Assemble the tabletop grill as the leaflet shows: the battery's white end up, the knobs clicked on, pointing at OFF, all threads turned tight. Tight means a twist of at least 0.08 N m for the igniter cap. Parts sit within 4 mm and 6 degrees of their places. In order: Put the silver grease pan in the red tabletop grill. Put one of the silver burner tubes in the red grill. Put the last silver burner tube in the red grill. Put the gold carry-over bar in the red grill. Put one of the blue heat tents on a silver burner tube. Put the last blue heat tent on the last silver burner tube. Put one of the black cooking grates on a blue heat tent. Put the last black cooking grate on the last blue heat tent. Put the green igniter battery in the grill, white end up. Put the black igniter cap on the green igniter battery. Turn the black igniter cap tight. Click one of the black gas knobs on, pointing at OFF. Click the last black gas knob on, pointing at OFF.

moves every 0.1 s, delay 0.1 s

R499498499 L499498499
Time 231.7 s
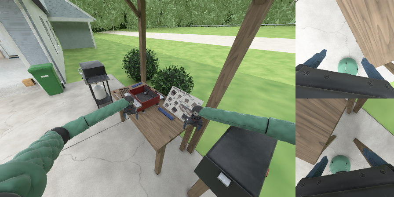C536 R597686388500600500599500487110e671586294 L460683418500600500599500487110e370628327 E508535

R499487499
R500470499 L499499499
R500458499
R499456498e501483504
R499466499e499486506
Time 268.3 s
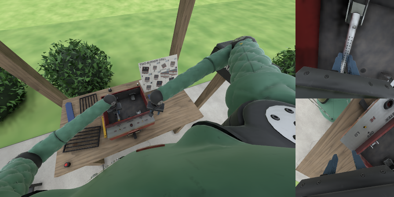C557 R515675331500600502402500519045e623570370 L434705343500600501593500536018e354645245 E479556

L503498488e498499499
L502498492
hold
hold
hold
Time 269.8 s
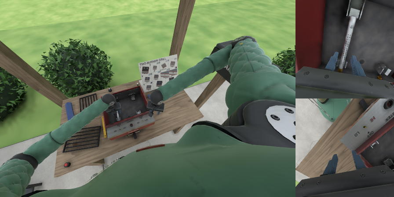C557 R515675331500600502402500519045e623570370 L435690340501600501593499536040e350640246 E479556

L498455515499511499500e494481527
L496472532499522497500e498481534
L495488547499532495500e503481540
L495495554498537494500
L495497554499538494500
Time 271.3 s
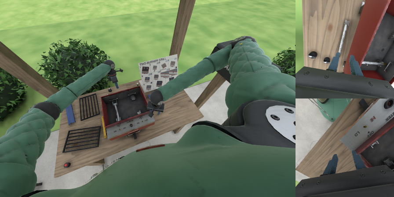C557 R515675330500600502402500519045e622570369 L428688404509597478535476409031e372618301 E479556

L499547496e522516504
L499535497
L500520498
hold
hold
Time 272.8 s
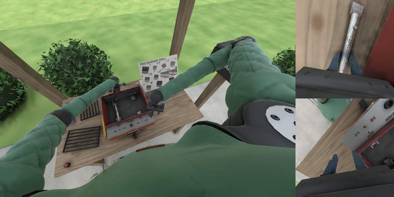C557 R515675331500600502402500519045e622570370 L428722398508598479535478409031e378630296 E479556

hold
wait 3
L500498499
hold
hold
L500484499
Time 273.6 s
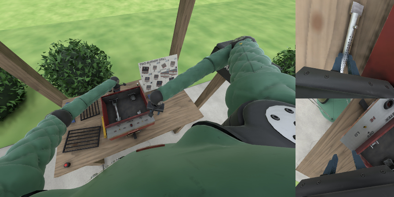C557 R515675331500600502402500519045e622570370 L428722398508597479535477409018e379630296 E479556

L500469499e495489505
L499455499e489483505
L499448498e488482505
L499443499e489482506
L500442498e490481507
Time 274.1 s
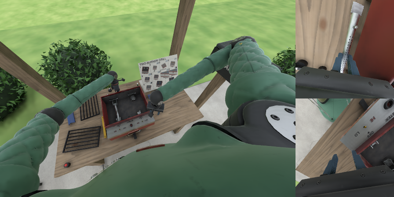C557 R515675330500600502402500519045e622570370 L428699398508598480535478409018e370622296 E479556

L500444498500499500500e491481507
L502445497500498500500e493483507
L511450490500490499500e494491502
L522459480499479499500e496501496
L532478471499469499500e500515488
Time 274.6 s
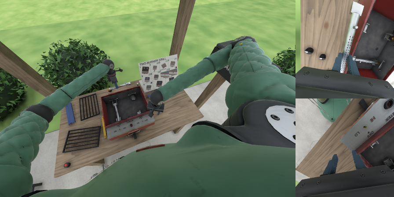C557 R515675330500600502402500519045e623570370 L433672394511598481549478416018e362616294 E479556

L539493465500463500500e503526482
L542501463500460500500e507531479
L543502464500459499500e509532479
L542503464500459498500
L542503465500459499500
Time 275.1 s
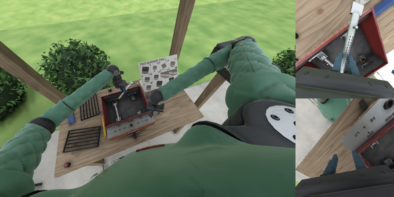C557 R515675331500600502402500519045e622570370 L456672375521598494593478471018e364632282 E479556

L540503465500460499500
L539506466500461499500
L532517471500468499500
L523528479500477500500
L511533489500488500500
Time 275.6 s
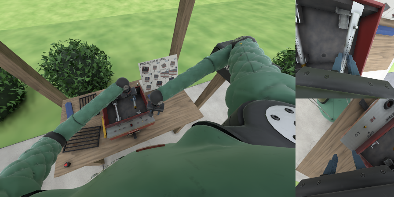C557 R515675331500600502402499519045e622570371 L474680361521597508592478531018e373649270 E479556

L503532496
L499518499
hold
hold
hold
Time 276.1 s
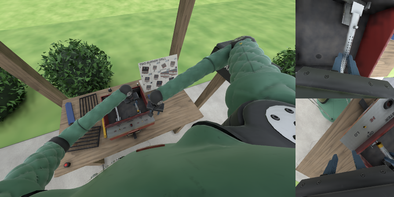C557 R515675331500600502402500519045e622570370 L475689360521597508591478535018e375652266 E479556

L499510499500499500500
L499523500e504503498
L499527500500499500500e505504497
L499523499500499500500e506505498
L500518498e505505498
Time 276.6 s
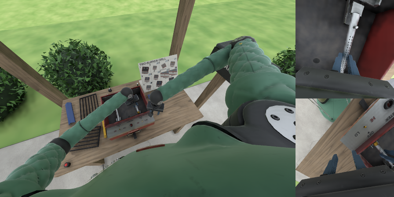C557 R515675331500600502402500519045e622570370 L474700360521598508590478536018e377654264 E479556

L500511498e504503500
L501505495e503502499
L502501490e502502498
L503498488e501502497
L503498488e501502497
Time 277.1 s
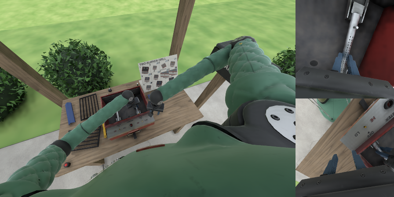C557 R515675331500600502402500519045e622570370 L476704357521597508591478536018e377656261 E479556

L501498491500499500500e501501499
hold
hold
L499499497499499500522
hold
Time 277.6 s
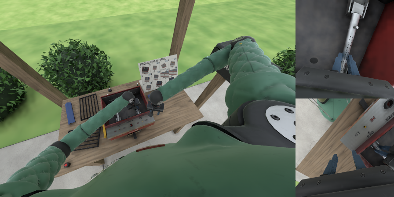C557 R515675331500600502402500519045e622570370 L476704356521597509590477536018e377656260 E479556

hold
hold
L500492499
L500478499
L500464500
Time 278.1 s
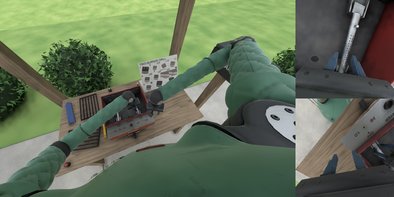C557 R515675331500600502402500519045e622570371 L476700356521597508590478537040e376656261 E479556

L499451499
L497446497500500500490e492486517
L492448494
L480460489500500501500
L465480481
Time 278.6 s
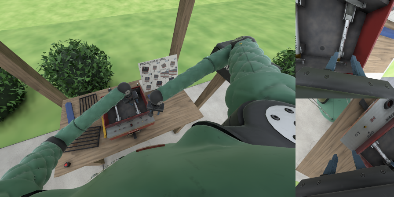C557 R515675331500600502402500519045e622570370 L472674353520598509590478537030e370649265 E479556

L454495475499501501500
L450500472499501502500
L450501473499500502500
L451501474499500502500e465482466
L451501473499501502500
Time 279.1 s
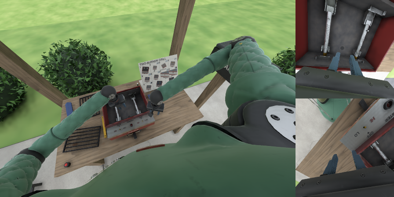C556 R515675331500600502402500519045e623570371 L447674340518598507591481537030e351642247 E479556

L451501473499501502500
L451501473499500502500
L450501473499500502500
L451500473
L451500474499500502500
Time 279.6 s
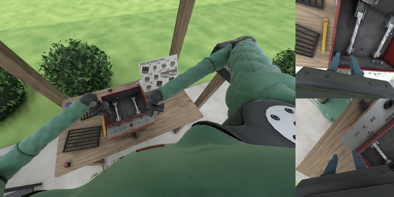C556 R515675332500600502402500519045e623570371 L421675326515599506592484536030e335629224 E479556

L452505474
L455511475499500502500e481472466
L463523480
L479539488
L491550494
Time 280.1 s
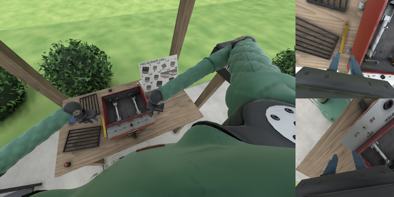C556 R515675332500600502402500519045e623570371 L400685316512599505592487536030e327618207 E479556

L498553498500501501500
L501547500
L501540499
L501525499
L501509499
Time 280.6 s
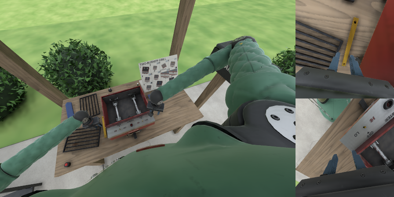C556 R515675332500600502402500519045e623570371 L399709315512599504593488535030e332626205 E479556

hold
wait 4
L501499500
hold
hold
hold
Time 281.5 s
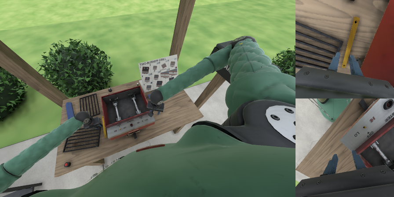C556 R515675332500600502402500519045e623570371 L399710315511599504593488535030e333627206 E479556

L508506501
L514515503
L513521503e510515512
L507523502
L504520501
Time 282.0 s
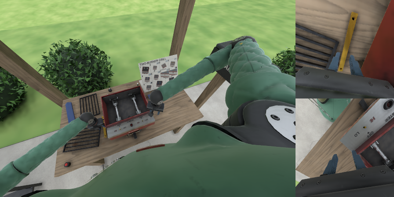C556 R515675332500600502402500519045e623570371 L404718317511599504593488535030e336632209 E479556

L502517499
L501509499
hold
hold
L500499499500500500470
hold
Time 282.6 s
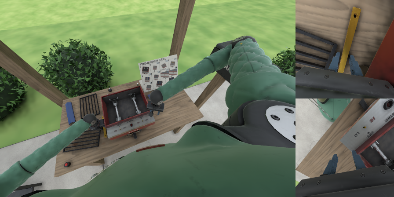C556 R515675332500600502402500519045e623570371 L404723317511599504593488535030e338634209 E479556

hold
hold
hold
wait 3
L501485499
L501470499
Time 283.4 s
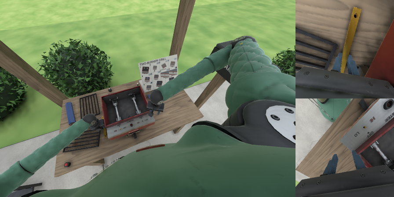C556 R515675332500600502402500519045e623570371 L404723317511599504593488535017e337633209 E479556

L500457500
L500450499
L500446499
L500446499e488482506
L501446499e488482508
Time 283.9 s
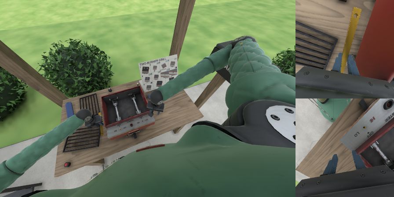C556 R515675332500600502402500519045e623570371 L404698317511599505593488535017e331624209 E479556

L502447501500501500500
L506450507500506500500
L513455515500514500500
L523471526500524500500
L531488535500532500500
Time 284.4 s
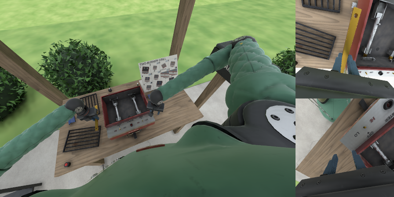C556 R515675332500600502402500519045e623570371 L408673322512599503597488521017e329620221 E479556

L534498538499535500500
L533500539500536500500
L534501539501537500500
L533501538501536500500
L533501538501536500500
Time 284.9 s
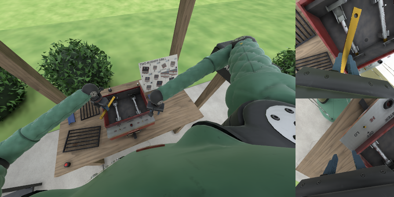C557 R515675331500600502402500519045e623570370 L426673342511599494589487456017e340626252 E479556

L532501538500535500500
L532502539500536500500e528492559
L531505538501535500500
L521519527501525500500
L512534514501515500500
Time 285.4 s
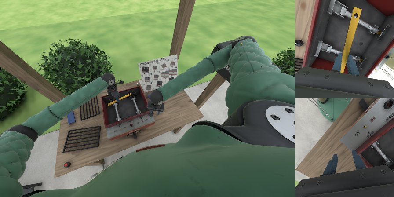C557 R515675331500600502402500519045e622570370 L442676363505599489544487411017e354624278 E479556

L504536504501506500500
L501531499
L499518498
L499506498
hold
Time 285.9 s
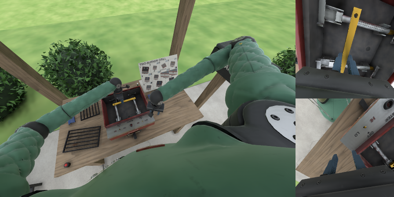C557 R515675331500600502402500519045e622570370 L444691366504599488536488408017e357628278 E479556

hold
hold
L499498499
L498498498
hold
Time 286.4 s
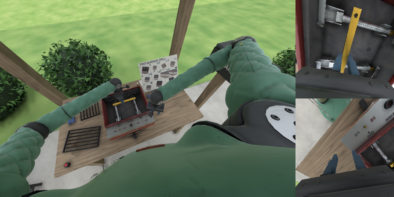C557 R515675331500600502402500519045e622570370 L444691366504599489536488408017e357628278 E479556

hold
hold
L499505498500501500500
L499512498
L499513498
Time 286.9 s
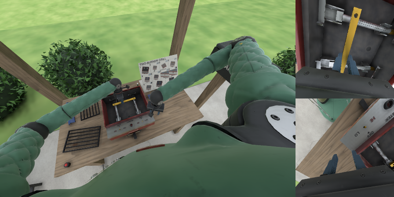C557 R515675331500600502402500519045e622570370 L444693365504599488536488407017e358629278 E479556

L499511498
L500511498
L500510498
L500505499
hold
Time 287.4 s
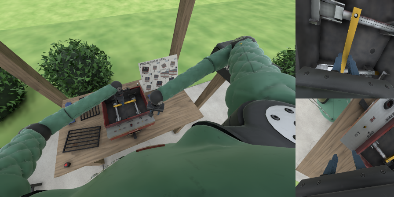C557 R515675331500600502402500519045e622570370 L444700365504599488536488407017e359631277 E479556

hold
hold
L499499498500500500519
hold
hold
L500499499
